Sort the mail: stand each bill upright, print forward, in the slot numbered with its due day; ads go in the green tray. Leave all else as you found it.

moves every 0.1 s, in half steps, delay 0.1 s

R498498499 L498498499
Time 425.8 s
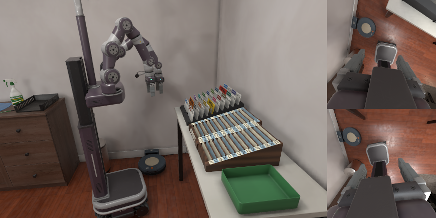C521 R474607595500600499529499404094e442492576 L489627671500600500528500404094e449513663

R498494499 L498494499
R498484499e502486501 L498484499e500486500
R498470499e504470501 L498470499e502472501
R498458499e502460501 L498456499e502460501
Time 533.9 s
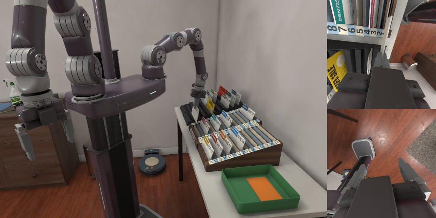C521 R419573370499600500435499424094e423459409 L552632575482598500402482495002e544511559

L496504386
L496508398
L497512417
L494516446
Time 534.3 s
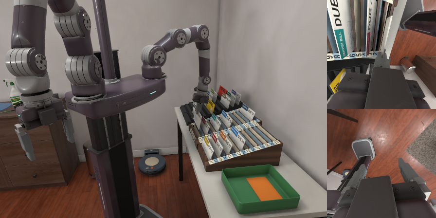C521 R419573370499600500435499424094e423459409 L552633552481598500402481495002e552508546

L493516470
L495510488498500499500
hold
hold
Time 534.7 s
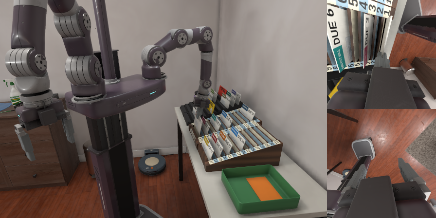C521 R419573370499600500435500424094e423459409 L552636545481598499402481495002e555511542

L498498499
L498500499
L497508501
L496518505498500499500
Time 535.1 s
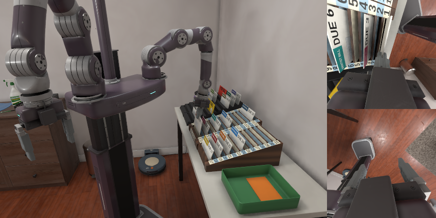C521 R419573370499600500435500424094e423459409 L552637545482598499402482495002e555511542

L492532504
L491542501
L492542500
L494536498
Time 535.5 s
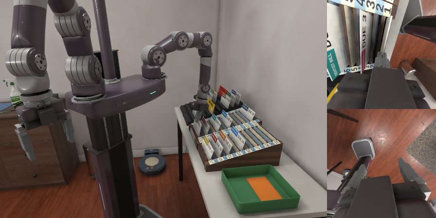C521 R419573370500600500435500424094e423459409 L550645545481598498402481496002e555517544

L494524498
L496512499501500498510
L498502499500500500509
hold
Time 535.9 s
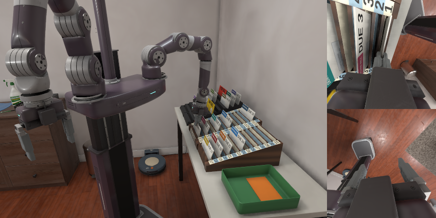C521 R419573370499600500435500424094e423459409 L549649545482598498402482496012e555523544

hold
hold
L501486498
L502468501
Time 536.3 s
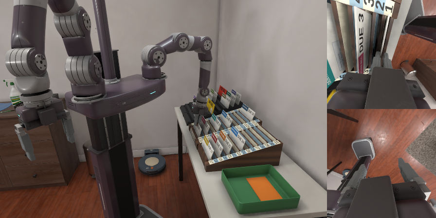C521 R419573370499600500435500424094e423459409 L549649545482598498402482496011e555523544

L499448510
L489434522501500498509
L467434544
L444440564
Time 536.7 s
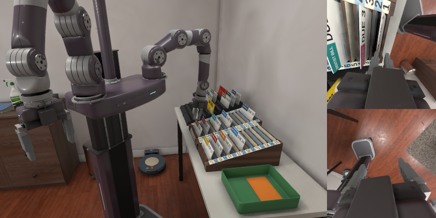C521 R419573370499600500435499424094e423459409 L549638548483598498402483496020e553513545

L430448576
L428456576501500503500
L434462569
L443470560
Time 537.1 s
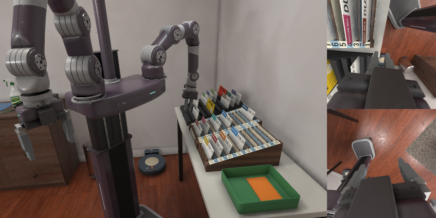C521 R419573371500600500435500424094e423459409 L534627564482598498402482495020e540503557

L460478542
L475486526
L490492512
hold
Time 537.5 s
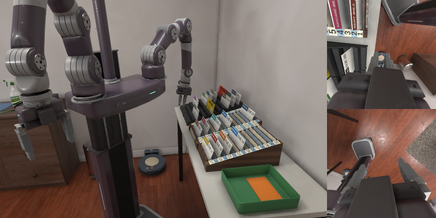C521 R419573371500600500435500424094e423459409 L527623572482598498402482495020e530498564

L500498500
hold
hold
B500506500
B501515500
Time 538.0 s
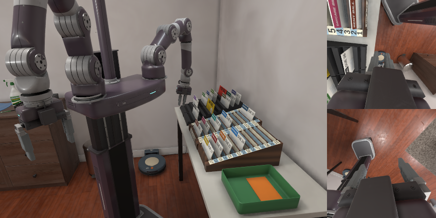C521 R419573370500600500435500424094e423459409 L527623573482598499402482495020e530498564

B502527500
B502537500
L508506507 B502547500
B503554500
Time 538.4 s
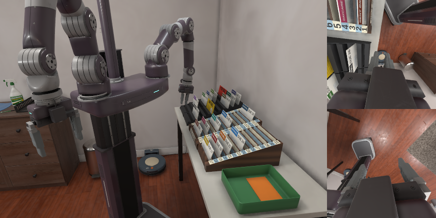C521 R425573377500600500435500424094e430459416 L533623579482598499402482495020e537498571

B504559500
B504562501
B503564501
B503562500
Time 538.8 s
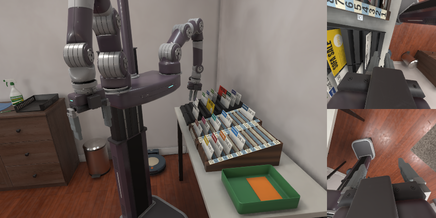C521 R443573395500600500435500424094e448459434 L551623598482598499402482495020e554498589

B504559500
B504555500
B503548500
B502539500
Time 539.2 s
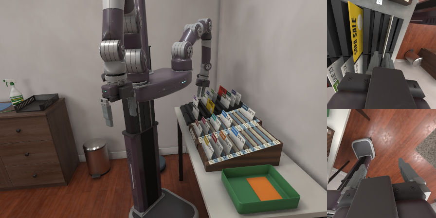C521 R461573414499600500435499424094e465459452 L569624617481598498402481495020e572498607

B501530500
B501519500
hold
hold
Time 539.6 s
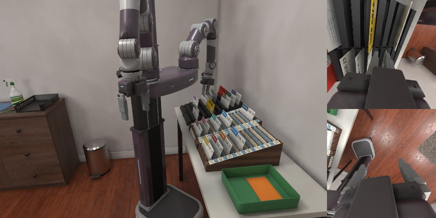C521 R471573424499600500435499424094e474459461 L578624626481598498402481495020e581498617

hold
L493502508 B500501500
L492508527
L486514552
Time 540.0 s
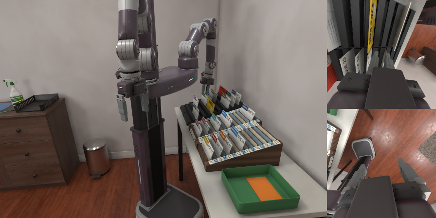C521 R470573423500600500435500424094e475459462 L577623626482598499402482495020e581498618

L477518572
L469520585
L464522587
L467526578
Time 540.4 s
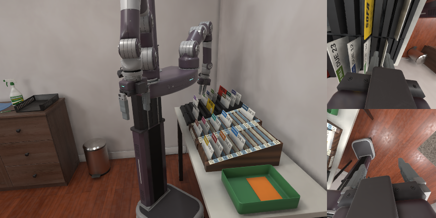C521 R471573424499600500435499424094e475459462 L573627640482598498402481495020e575503626

L474528563504502499500
L484524539
L492518518
L498508508
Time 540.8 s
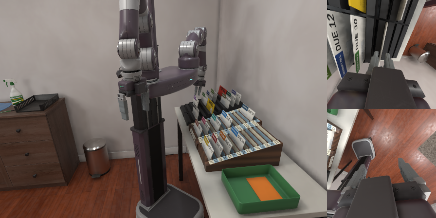C521 R471573424500600500435500424094e475459462 L567633653482598498402482496020e568511632

hold
hold
hold
L498514499
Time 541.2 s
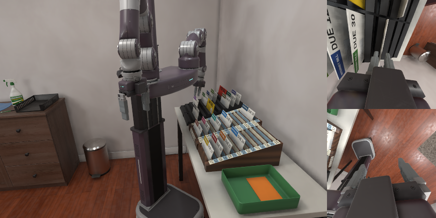C521 R471573424500600500435500424094e475459462 L567634655482598499402482496020e568513632

L495528503500498500500
L491536501
L492536500
L492526498
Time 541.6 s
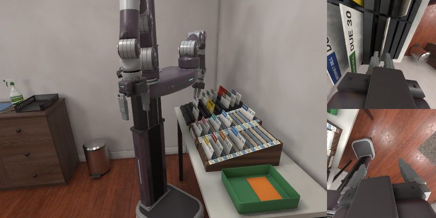C521 R471573424500600500435500424094e475459462 L566639655482598499402482495020e567517634

L496512499
L499502497
hold
hold
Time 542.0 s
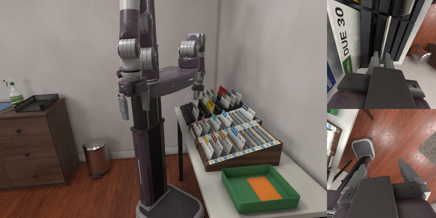C521 R471573424500600500435500424094e475459462 L565643655482598499402482495020e567521634

L501498498500500500480
hold
hold
hold
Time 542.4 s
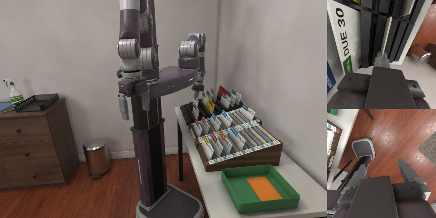C521 R471573424500600500435500424094e475459462 L565643655482598499402482495002e567521634

L501496498
L503484499
L505468497
L511440497
L516416495
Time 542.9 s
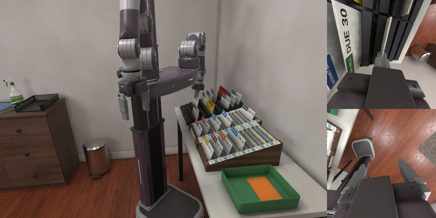C521 R471573424500600500435499424094e475459462 L565640655482598499402482495002e567518634

L524404484
L533402468
L542416446
L549434425
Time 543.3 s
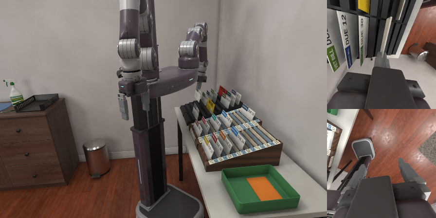C521 R471573424500600500435499424094e475459462 L571621652482598500402482495002e569501628

L553456410
L556474400
L556488396
L554494395
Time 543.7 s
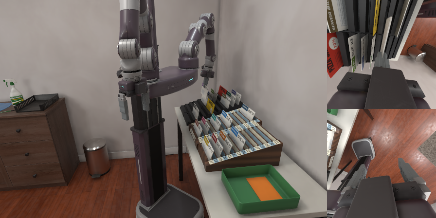C521 R471573424499600500435499424094e475459462 L582611635482598500402482495002e578489615

L552496395
L551498397
L551498397
L551498397
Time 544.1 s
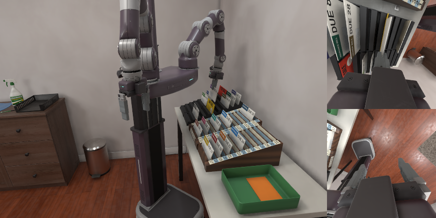C521 R471573424499600500435499424094e475459462 L593610613482598500402482495002e589487602

L552498395
L551500397
L553500397
L553498397
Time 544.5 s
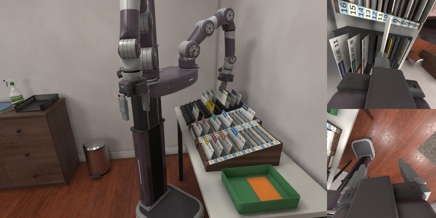C521 R471573424499600500435499424094e475459462 L604610592482598500402482495002e599486585

L553498397498500499500
L553500399
L551504397
L551508399
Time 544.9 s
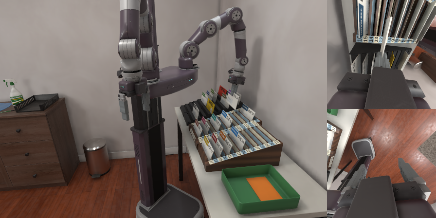C521 R471573424499600500435499424094e475459462 L616610570482598500402482495002e604488568

L543516411
L533524429
L518526455
L507524479498500499500
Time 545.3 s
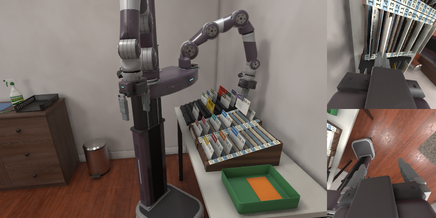C521 R471573423499600500435500424094e475459462 L625613551482598500402482495002e608493555

L500514494
hold
hold
hold
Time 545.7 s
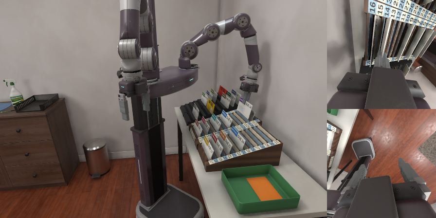C521 R471573424499600500435500424094e475459462 L626617548482598499402482495002e609496553

hold
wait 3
L496498501
hold
L497498501
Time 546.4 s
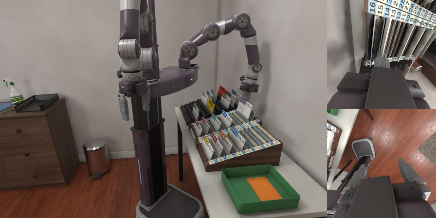C521 R471573424499600500435500424094e475459462 L626617548482598499402482495002e609496552

hold
L497504501
L497514501
L495526503
L493536502
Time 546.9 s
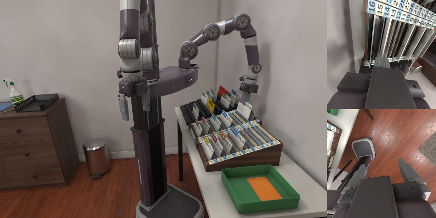C521 R471573424499600500435500424094e475459462 L626618548482598499402482495002e610498552

L491540501
L491540501499500497500
L492530500
L494518500
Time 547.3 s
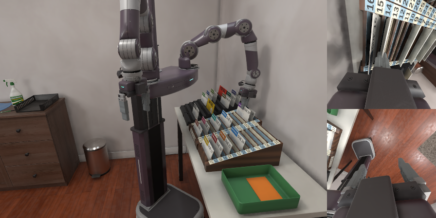C521 R471573424499600500435500424094e475459462 L625627548482598499402482495002e612504552

L497506501500500500510
L497500501500500500509
hold
hold
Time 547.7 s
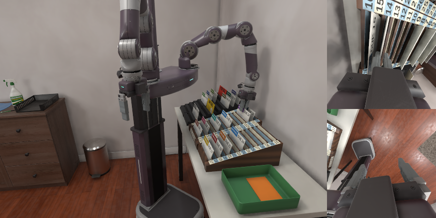C521 R471573424499600500435500424094e475459462 L624630548482598499402482495012e613507552

L499492502
L501482503
L503466505
L505452512
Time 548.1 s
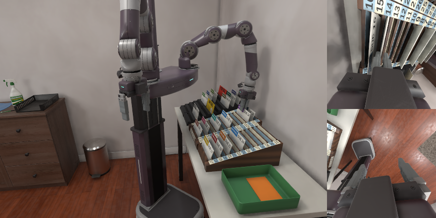C521 R471573424499600500435500424094e475459462 L624628548482598499402482495011e613505552

L502450532
L497462564
L491474589499500502509
L487484601
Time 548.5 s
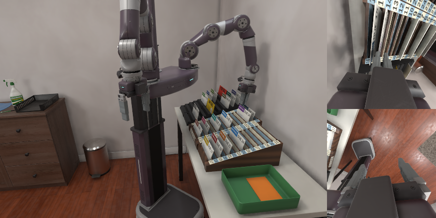C521 R471573423500600500435500424094e475459462 L625619555483598499402483495011e610497558

L486490605
L483494606
L483496606
L483498606
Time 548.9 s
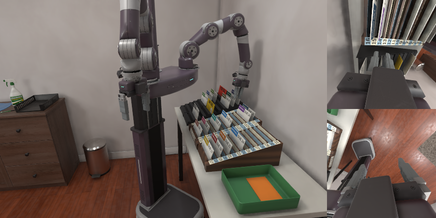C521 R471573424500600500435500424094e475459462 L622616577482598498402482495020e607495574

L484500604
L484502604
L486506596
L485510581
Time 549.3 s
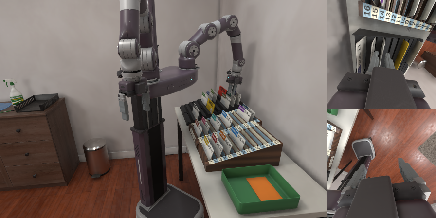C521 R471573424500600500435500424094e475459462 L619616600482598498402482495020e603496590

L488512559
L491512535
L495510515
L498504506
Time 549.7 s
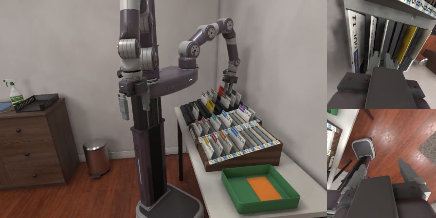C521 R471573424500600500435500424094e475459462 L617619613482598498402482495020e601500598

hold
L498500499
hold
hold
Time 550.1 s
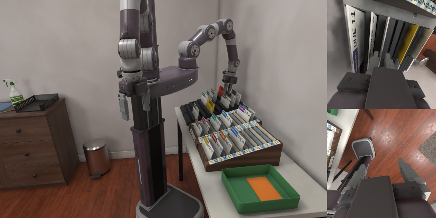C521 R471573424499600500435500424094e475459462 L617620614482598498402482495020e601501599

hold
L499498497
hold
hold
hold
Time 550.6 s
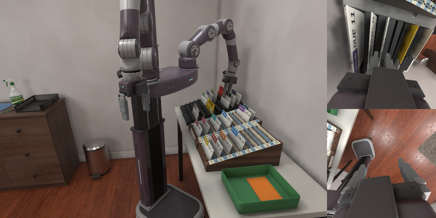C521 R471573424499600500435500424094e475459462 L617620613482598498402482495020e601501599

L496514499
L492528498
L490534497
L492532500
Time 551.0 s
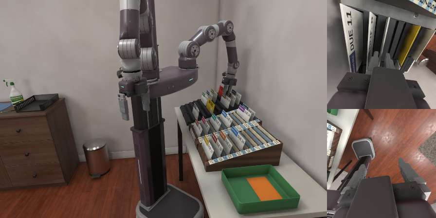C521 R471573424500600500435500424094e475459462 L616624613482598498402481495020e602503599

L492522500
L494510498
hold
hold
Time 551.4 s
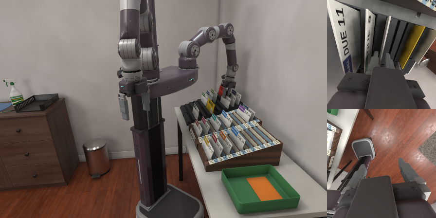C521 R471573424499600500435499424094e475459462 L615628613482598498402481495020e603507600

L500498500
L500498500502500501480
hold
hold
hold
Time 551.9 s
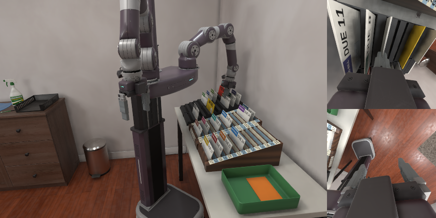C521 R471573424499600500435499424094e475459462 L615628613481598499402481495002e603507600

L498492499
L503480499
L506460500
L509438499
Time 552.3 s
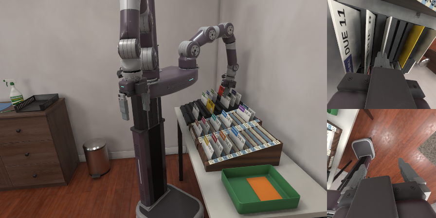C521 R471573424499600500435499424094e475459462 L615626613481598499402481495002e602506600

L509434484
L507446456
L504464428
L503480404
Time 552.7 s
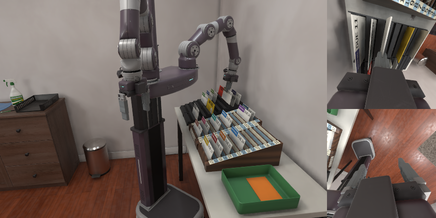C521 R471573424499600500435499424094e475459462 L618614609482598500402482495002e601496595

Re499500502 L501492391498500499500e520478435
L500498387
L497502388
L497504388
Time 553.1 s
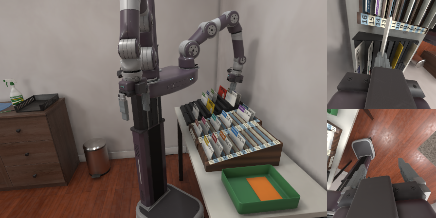C521 R471573424499600500435499424094e475459462 L618612588482598500402482495002e604491581

L497502388
L497504388
L497504388
L499504389
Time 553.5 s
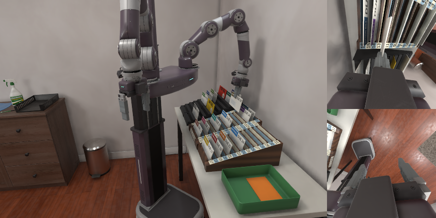C521 R471573424499600500435499424094e475459462 L618613564482598500402482495002e606490563

L499504389
L497504388
L497504388
L499504389
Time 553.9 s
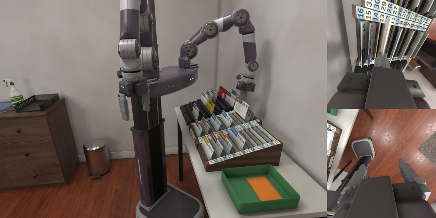C521 R471573424499600500435499424094e475459462 L618614540482598500402482495002e605492546

L500504387
L500504387
L499506389
L499508389
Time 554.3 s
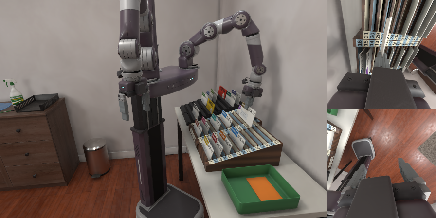C521 R471573423499600500435499424094e475459462 L618614516482598500402482495002e602495530

L499512397
L498516411
L498516434
L497516461
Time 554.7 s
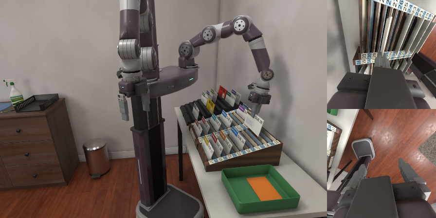C521 R471573423499600500435500424094e475459463 L618617494482598500402482495002e598502517

L497514484
hold
hold
L499498502
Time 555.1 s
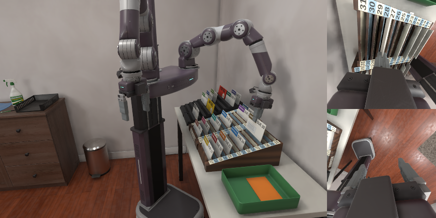C521 R471573423500600500435500424094e475459463 L617620489482598499402482495002e598505514

hold
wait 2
L501498504
hold
hold
